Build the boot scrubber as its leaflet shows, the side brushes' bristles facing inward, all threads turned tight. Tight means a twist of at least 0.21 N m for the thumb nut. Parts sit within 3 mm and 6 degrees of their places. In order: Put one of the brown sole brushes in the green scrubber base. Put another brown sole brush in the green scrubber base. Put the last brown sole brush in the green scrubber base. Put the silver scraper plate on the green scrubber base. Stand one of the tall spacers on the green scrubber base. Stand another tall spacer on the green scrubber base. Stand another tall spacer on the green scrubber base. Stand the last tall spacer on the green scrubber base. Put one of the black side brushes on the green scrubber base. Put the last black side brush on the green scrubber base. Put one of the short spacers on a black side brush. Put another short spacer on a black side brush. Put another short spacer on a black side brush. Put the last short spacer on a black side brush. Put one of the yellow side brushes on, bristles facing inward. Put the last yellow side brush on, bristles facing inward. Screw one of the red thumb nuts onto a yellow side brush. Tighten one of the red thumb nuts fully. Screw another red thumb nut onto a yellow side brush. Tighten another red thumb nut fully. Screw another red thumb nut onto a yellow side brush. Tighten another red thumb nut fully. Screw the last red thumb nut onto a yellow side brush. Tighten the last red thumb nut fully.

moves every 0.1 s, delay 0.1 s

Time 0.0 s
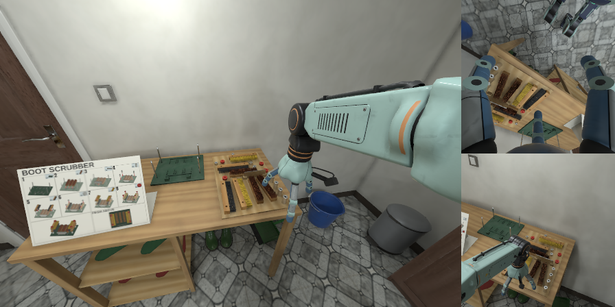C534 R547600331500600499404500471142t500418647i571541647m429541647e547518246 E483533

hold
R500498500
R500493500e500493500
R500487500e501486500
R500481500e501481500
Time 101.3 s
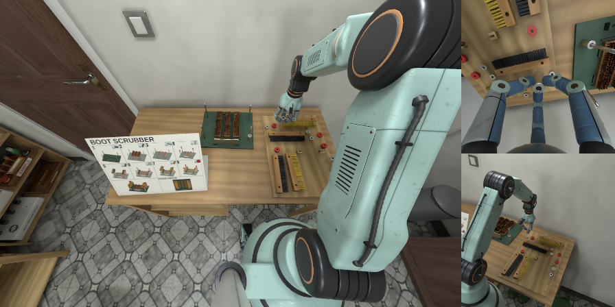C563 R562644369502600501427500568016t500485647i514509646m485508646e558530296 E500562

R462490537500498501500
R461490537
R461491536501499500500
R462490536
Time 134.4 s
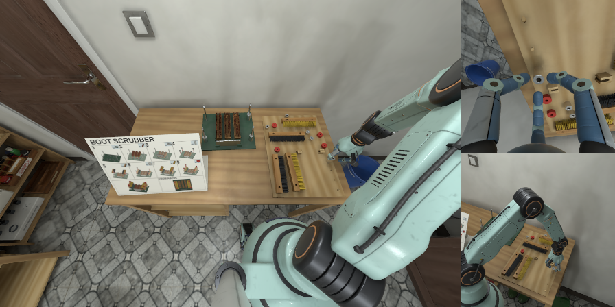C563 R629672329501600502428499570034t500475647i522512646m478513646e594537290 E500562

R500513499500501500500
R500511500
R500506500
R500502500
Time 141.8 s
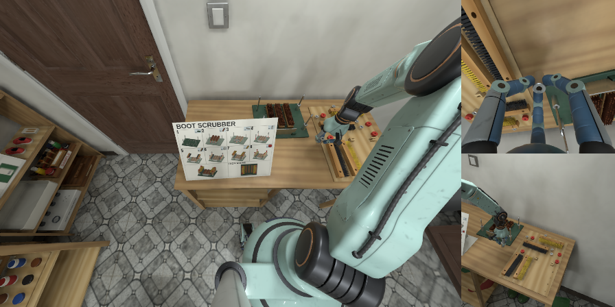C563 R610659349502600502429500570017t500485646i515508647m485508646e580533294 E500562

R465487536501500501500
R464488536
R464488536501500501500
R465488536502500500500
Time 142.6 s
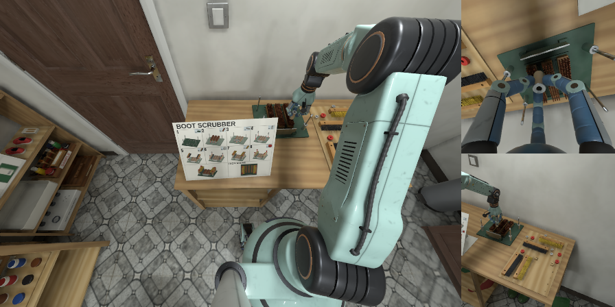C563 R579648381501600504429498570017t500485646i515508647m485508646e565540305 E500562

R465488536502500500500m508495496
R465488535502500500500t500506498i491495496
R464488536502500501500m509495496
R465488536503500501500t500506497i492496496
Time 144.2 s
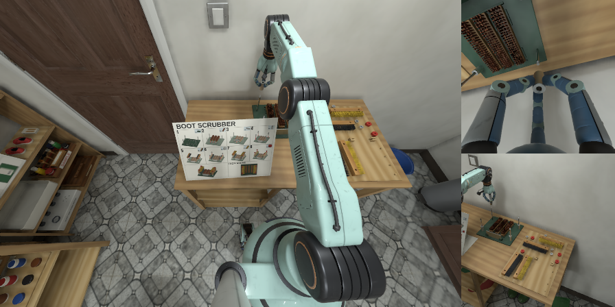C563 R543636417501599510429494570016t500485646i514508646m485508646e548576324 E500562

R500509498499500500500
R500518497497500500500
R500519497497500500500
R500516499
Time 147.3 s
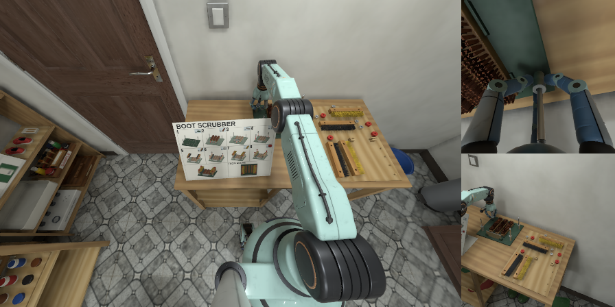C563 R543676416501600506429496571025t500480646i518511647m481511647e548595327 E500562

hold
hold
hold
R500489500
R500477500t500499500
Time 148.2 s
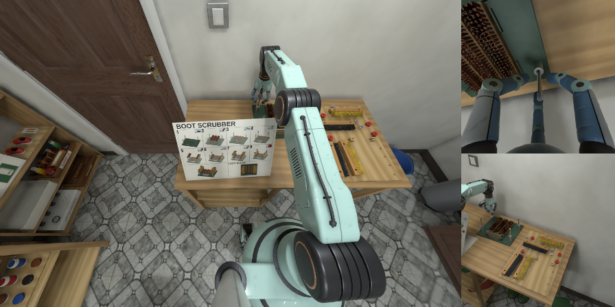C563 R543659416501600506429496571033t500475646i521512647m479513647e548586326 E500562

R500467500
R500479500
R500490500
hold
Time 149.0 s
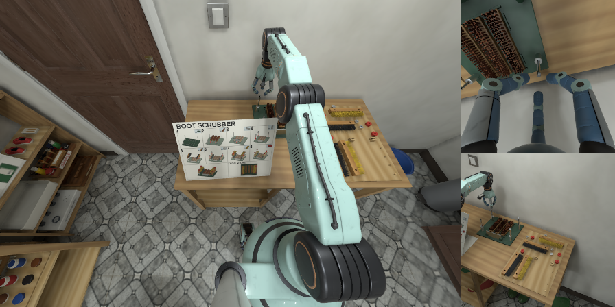C563 R543646416501600506429496571033t500475646i521512647m479513647e548581325 E500562

B500490500
B500483500
B500477500
B500472501
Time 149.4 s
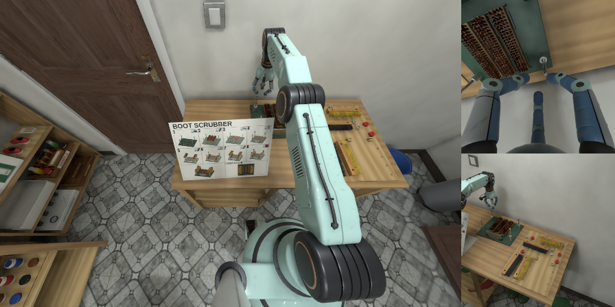C563 R544646416501600506429496571033t500475646i521512647m479513647e547581325 E500562

B500469501
B500467500
B500467500
B500468501
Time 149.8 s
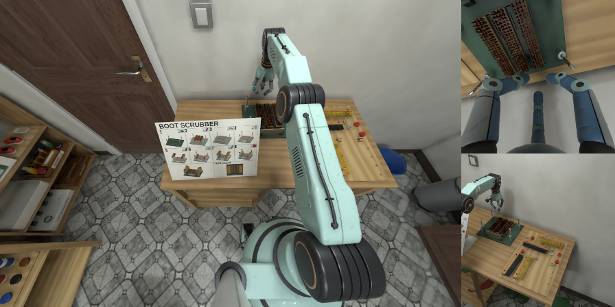C563 R543646416501600506429496571033t500475646i521512647m479513647e546581325 E500562

B500471501
B500475500
B501480500
B501487500
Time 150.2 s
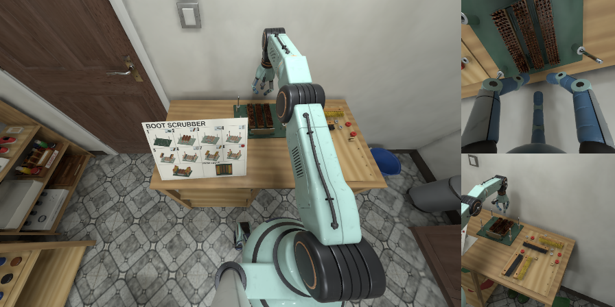C563 R543646416501600506429496571033t500475646i521512647m479513647e547581325 E500562

B500494500
hold
hold
hold
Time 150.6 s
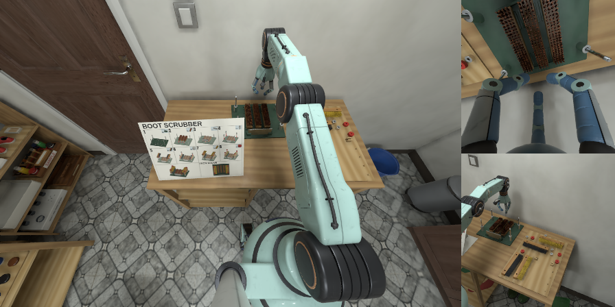C563 R543646416501600506429496571033t500475646i521512647m479513647e549581325 E500562

hold
hold
hold
R512500496500503500500t500497500i503501500m497501500
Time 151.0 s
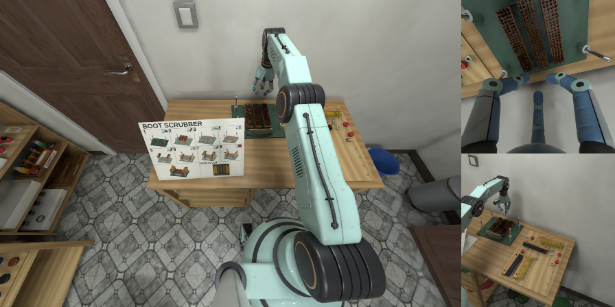C563 R543646416501600506429496571033t500475646i521512647m479513647e548581325 E500562

R527501491500507501500t500485500i513507500m487507500
R539500487499511501500t500474500i523513500m477513500
R546501485499513501500t500476500i522513500m479512500
R549501484499513501500t500486500
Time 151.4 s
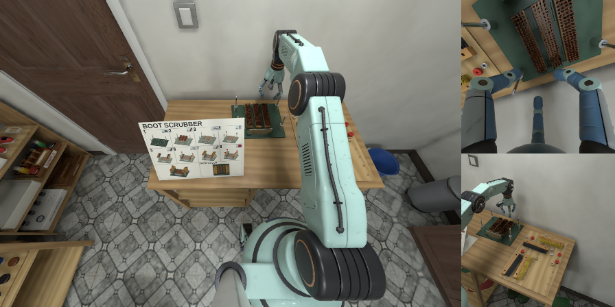C563 R556647412501600505439496579070t500456647i536521647m463521647e554571323 E500562

R550501483499513500500
R550505483499514500500
R549508484499514501500
R549512484498514501500
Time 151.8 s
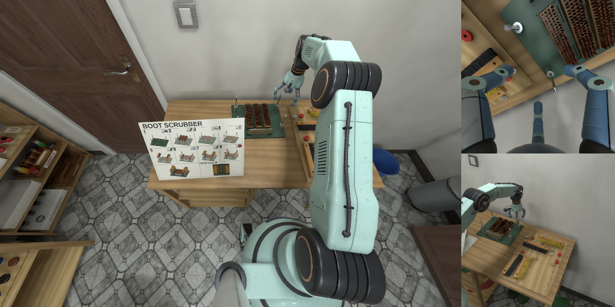C563 R578648404500600504456497590090t500447647i546527647m455526647e564563319 E500562

R547517485498513500500
R546520485499512500500
R546519485499512500500
R547519485499513500500
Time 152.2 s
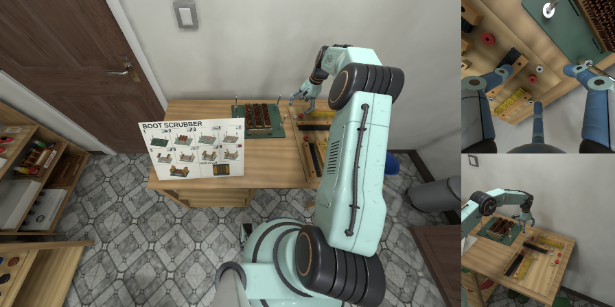C563 R599656397500600502475498597090t500447647i546527647m454526647e575563317 E500562

R547521485499513500500
R545520485499512500500
R541520486499511500500
R529520491500508499500
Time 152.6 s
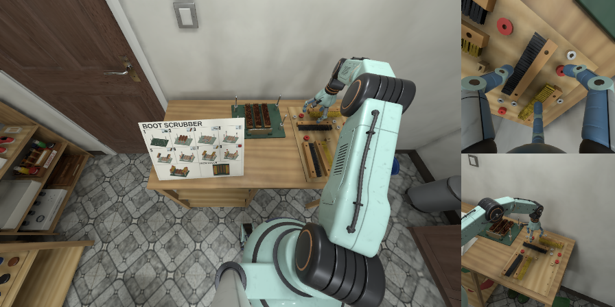C563 R619665390499600500494500600090t500447647i546527647m454526647e586569316 E500562

R514518496500504499500
R504511498
hold
R500500500
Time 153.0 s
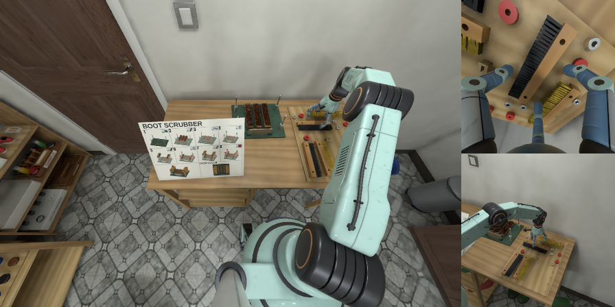C563 R625671388500600500499500600090t500447647i546527647m454526647e591574316 E500562

hold
hold
R499509500
R499518501
R499520501
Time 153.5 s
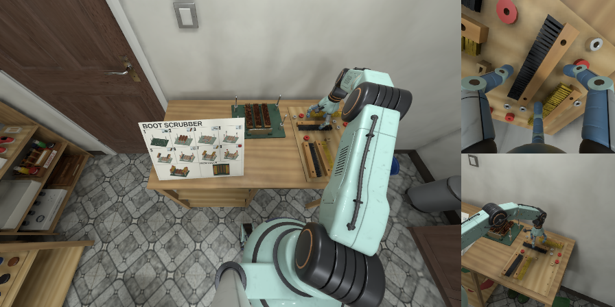C563 R625674388500600500499500600090t500447647i546527647m454526647e591575316 E500562

R500517501
R500515500
R500513500
R500508500
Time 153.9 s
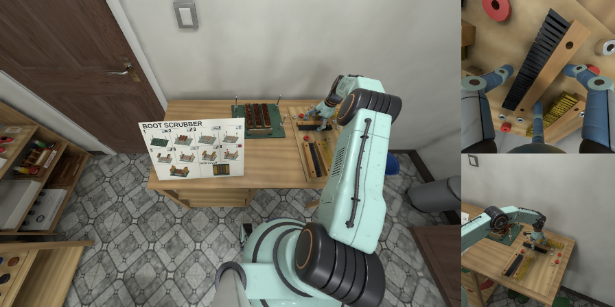C563 R625681389500600500499500600090t500447647i546527647m454526647e591580317 E500562

hold
hold
Rt500505500i496497500m504498500
hold
Rt500505500i496498500m504498500
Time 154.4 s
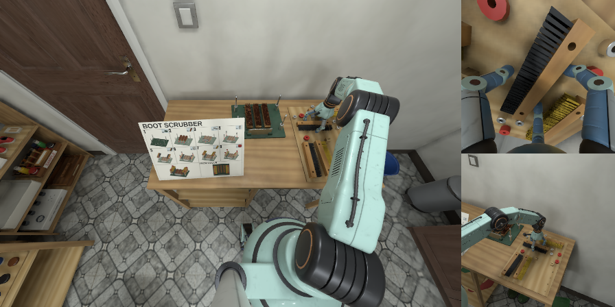C563 R625682388500600500499500600086t500449647i545526647m456526647e591582317 E500562

Rt500505500i496498500m504497500
Rt500505500i496498500m504497500
Rt500505500i496497500m504497500
Rt500499500i500499500m504497500
Rt500499500i501500500m504497500
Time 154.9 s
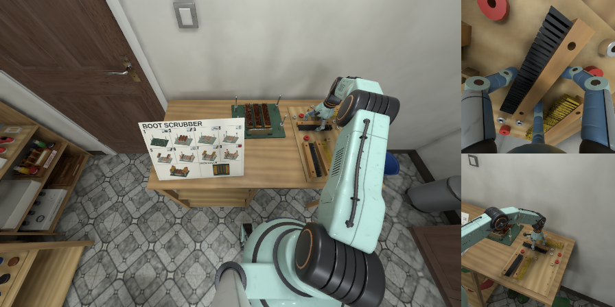C563 R625682389500600500499500600076t500454647i540524647m461524647e591582317 E500562

Rm504497500
Rm504497500
Rt500502500i498499500m502498500
Rt500506499i493496499m505496498
Rt500508499i490494499m508494498
Rt500508499i493495499m507494498
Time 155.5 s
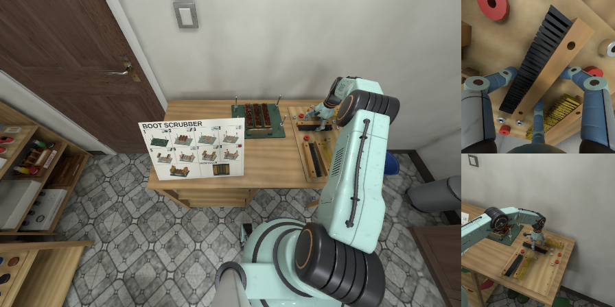C563 R625682388500600500499500600072t500453647i537522646m465522646e591582317 E500562

Rt500510499i495495499m506493499
Ri497495499
Rt500509499m504493499
R500498500i498494499
R500488500
R499476500500501500500m503492499
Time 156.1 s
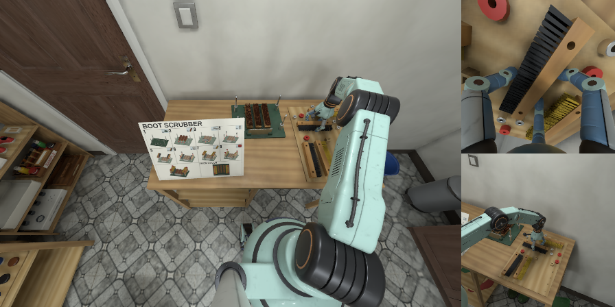C563 R625681388500600500499500600068t500454647i535521646m468521646e591581317 E500562

R495469501500505500500
R490466502500511500500
R482466506500522501500
R474468508500531501500
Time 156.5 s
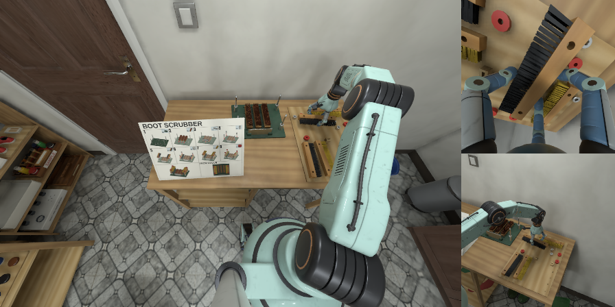C563 R622668389500600501512499599068t500453647i535521646m467520646e589572316 E500562

R470469510499535501500i499494500m502492499
R470469510499536502500
R470470510499537502500
R469470510500537501500
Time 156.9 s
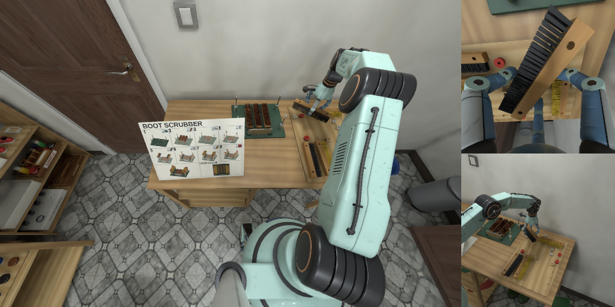C563 R609654394499600500562501579068t500453647i535521647m467520646e582565316 E500562

R470477509499536501500
R470483509499537502500
R471491510499536501500
R472496509499534501500
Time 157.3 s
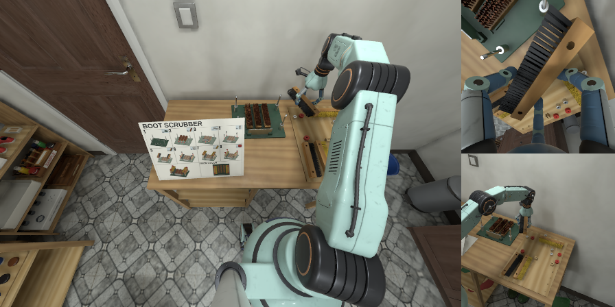C563 R595645398497600500594502534068t500453647i535521647m467520646e576562316 E500562

R480505506499524501500
R490510504500512501500i500494499m502493499
R496509502500505500500
hold
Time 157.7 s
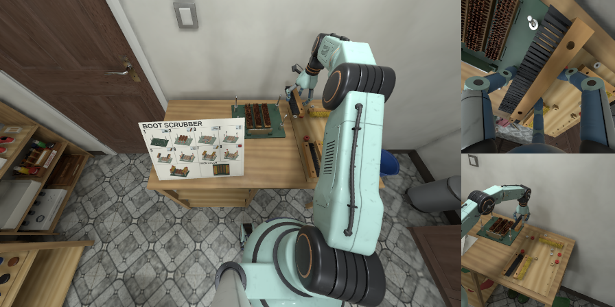C563 R588647401497600500600503504068t500453647i535521647m467520646e572564318 E500562

hold
hold
R491499499500500501500
R481499499
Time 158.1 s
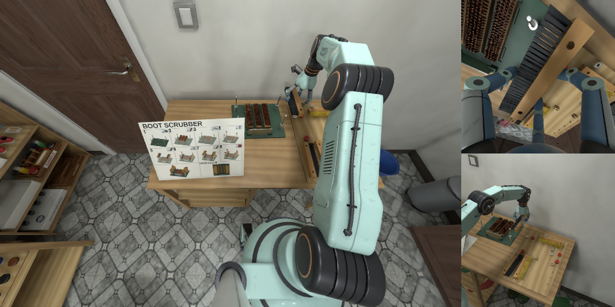C563 R587647401497600499600503504068t500453647i535521646m467520646e571564318 E500562

R475499499
R473500499500499501500
R477501499
R481502500
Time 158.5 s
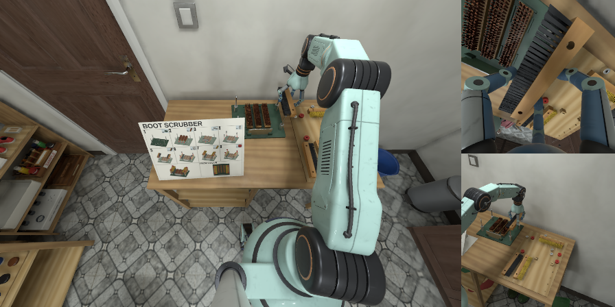C563 R577648400496600500600504504068t500453647i535521646m467520646e567561318 E500562

R489505500
R496507500
R500507500
R500506500
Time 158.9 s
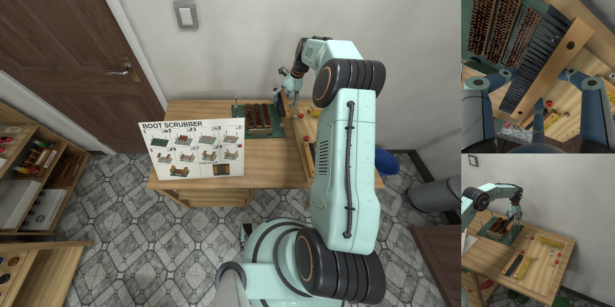C563 R573650400496600499600504504068t500453647i535521646m467520646e564561318 E500562

R500504500
hold
hold
hold
R500509500
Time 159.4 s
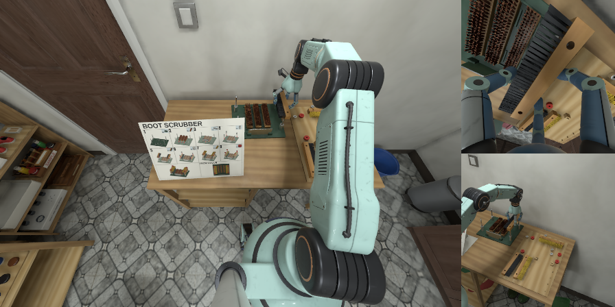C563 R573651400496600499600504504068t500453647i535521646m467520646e564562318 E500562

R500518500
R500524500
R499525500
R499525499
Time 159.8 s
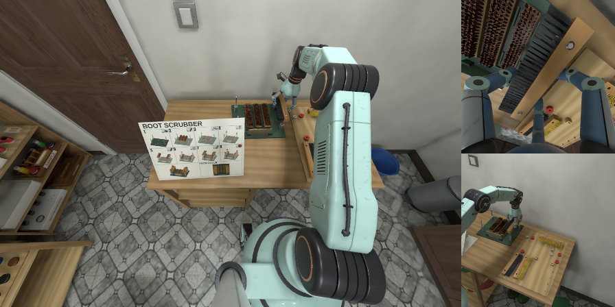C563 R573658400496600499600504504068t500453647i535521646m467520646e565565320 E500562

R500523500500500500500
R500517500
R500511500
R500505500
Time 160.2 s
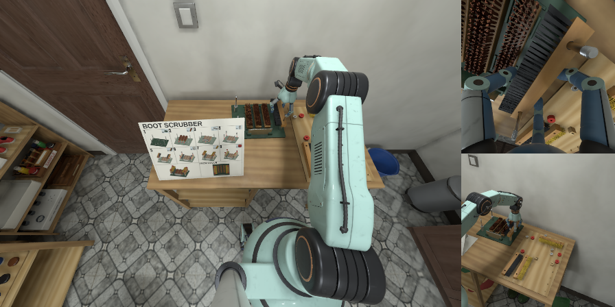C563 R572668400496600499600504504068t500453647i535521646m467520646e565570322 E500562

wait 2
R500500500t500508499i500496500m502495500
Rt500503500i500499500m501498500
Rt500499500i501501500m499501500
Rt500497500i503501500m497501500
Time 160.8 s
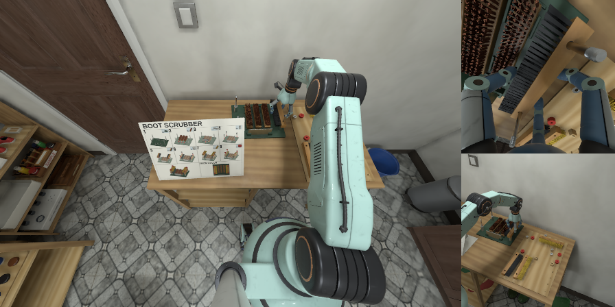C563 R572669400496600499600504504069t500452647i535521647m467521647e565571322 E500562

Rt500495500i505502500m495502500
Rt500491500i512506500m486506500
Rt500495500i509505500m488505500
Rt500500499i505503500m493503500
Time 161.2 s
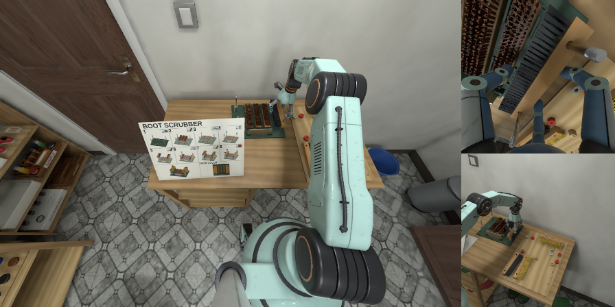C563 R572669400496600499600504504086t500445647i543525647m458525647e565571322 E500562

hold
Rt500502500
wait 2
R500487500
R500472499
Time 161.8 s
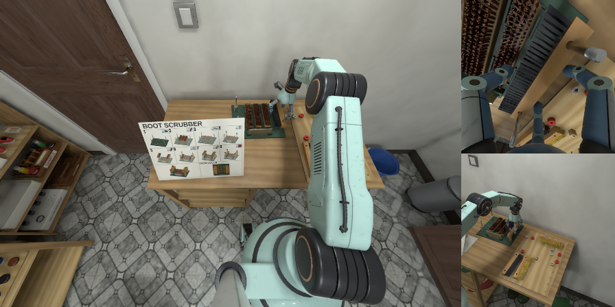C563 R572669400495600499600505504090t500447647i546527647m454526647e565571322 E500562

R500458498500498500500
R502453495500494500500i499499500m501500500
R508463483500479500500t500504500i495496500m506497500
R513476471501463500500t500500499i500499500m501500500
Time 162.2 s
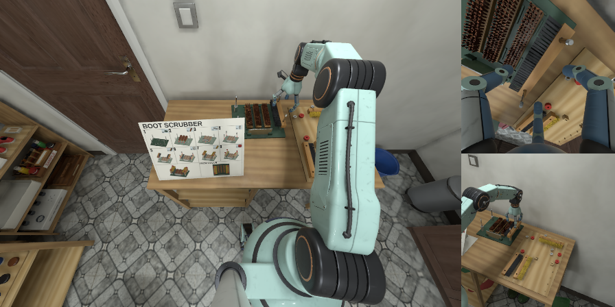C563 R573651398496600500599504513089t500447647i545526647m455526647e565561318 E500562

R516489464501454499500t500504500i495497500m505497500
R517497462501451499500t500499500i501501500m498501500
R517501461501449499500t500500501
R518502461501450499500t500499500
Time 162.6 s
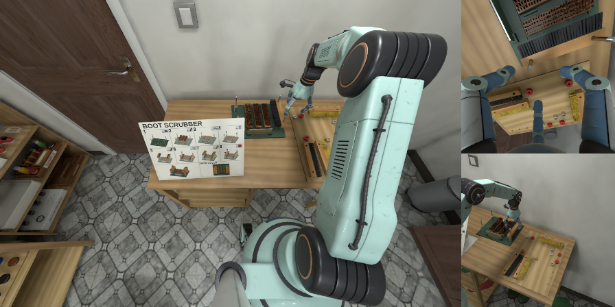C563 R580647382497600500567502574083t500449647i542524647m458525647e567545308 E500562

R517504461501450499500
R518508461501450499500
R517513461500450499500
R517517462500450499500
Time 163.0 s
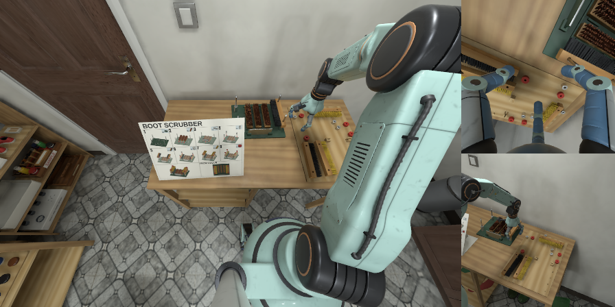C563 R588650365498600501497499600086t500449647i544525647m456526647e570534299 E500562

R518520462500449499500
R518521461500449499500
R518521460500449499500
R517520461500449498500
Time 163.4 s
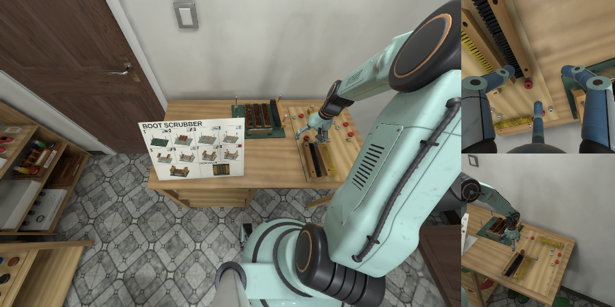C563 R596658348498600500429499570086t500449647i544525647m456526647e574531294 E500562

R516520463500451498500
R514518468500458499500
R509518479500473499500
R504518490500487499500
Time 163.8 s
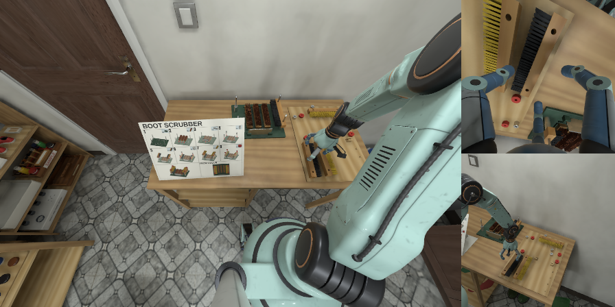C563 R602667333499600501401499510086t500449647i544525647m456526647e579530292 E500562

R502511497
R501504499499499500500
R500500500
hold
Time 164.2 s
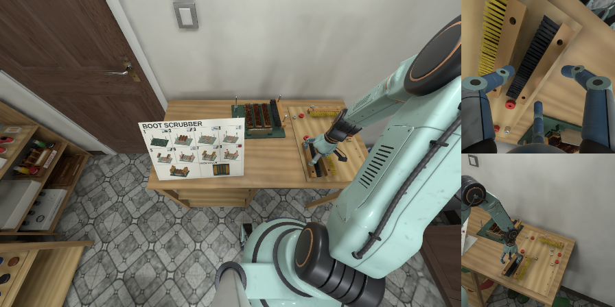C563 R603671331500600500400500503086t500449647i544525647m456526647e581533293 E500562

hold
hold
R501509500
R501518501
R501519501
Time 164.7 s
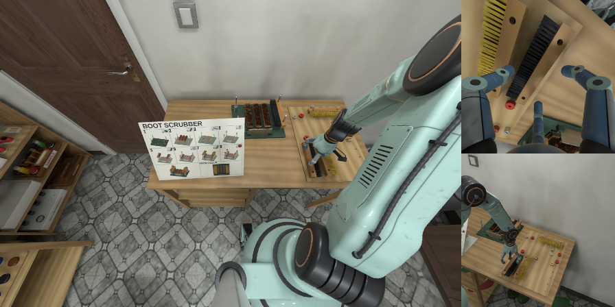C563 R603672331500600500400500503086t500449647i544525647m456526647e581534294 E500562

R501516501
R500514500
R500512499
R500508499
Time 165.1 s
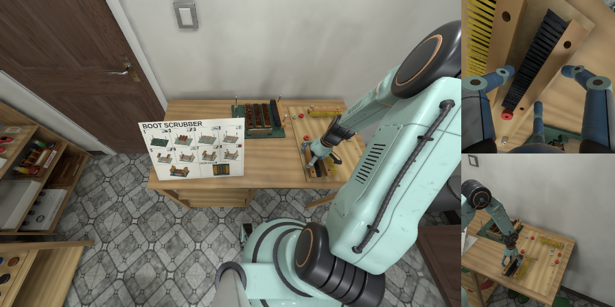C563 R603680331500600500400500503086t500449647i544525647m456526647e583539298 E500562

hold
hold
Rt500505500i496498500m504497500
hold
Rt500505500i496498500m504497500
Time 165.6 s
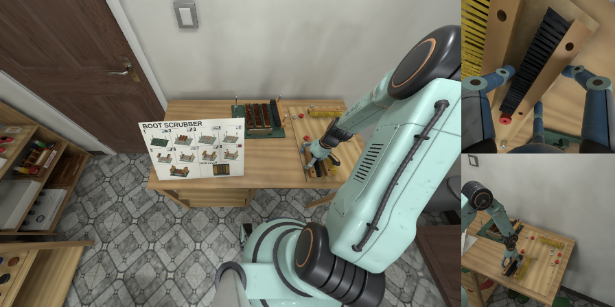C563 R603682331500600500400500503084t500450647i543525647m456525647e584540299 E500562

Rt500505500i496497500m504498500
Rt500499500i496497500m504498500
Rt500499500i500499500m504497500
Ri501500500m504497500
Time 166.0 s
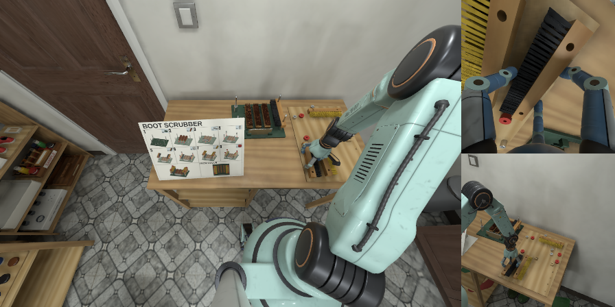C563 R603682331500600500400500503076t500453647i539523647m461523647e584540299 E500562

Rm504497500
Rm504497500
Rm504497500
Ri499500500m501499500
Rt500505499i495497499m504497498
Rt500508499i490494498m508494498
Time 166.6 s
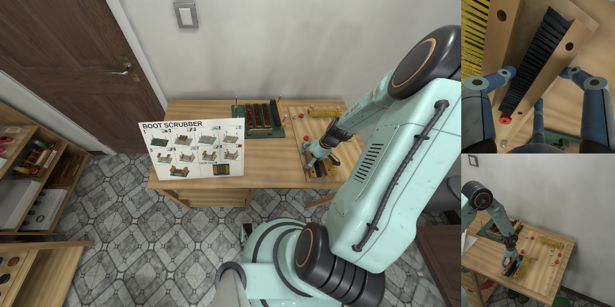C563 R603682331500600500400500503074t500451647i539523647m465521647e584540299 E500562

Rt500508499
Rt500509499m507493499
Rt500510499i497496500m505493499
Rt500509499i499496500m503493499
Ri499495500
